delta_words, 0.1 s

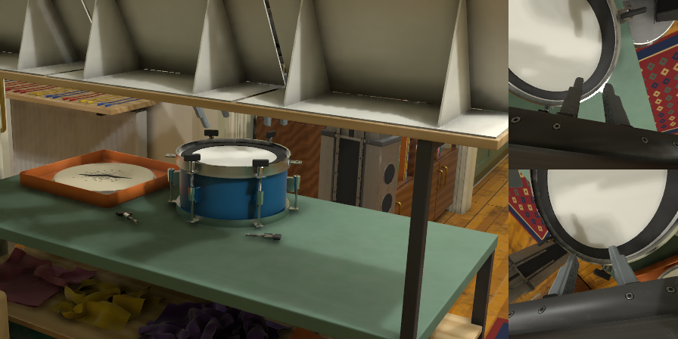R -84 363 1727, 39 92 9, -81 39 -43, 46. L 59 352 1666, 0 100 0, 93 0 37, 30. Base. Camera 1386, 1 27 96, 100 -3 0

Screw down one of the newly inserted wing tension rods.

R left 10 away 19 tipaway 8 cw 21 tipleft 5 L left 4 down 1 near 29 ccw 15 B500500500
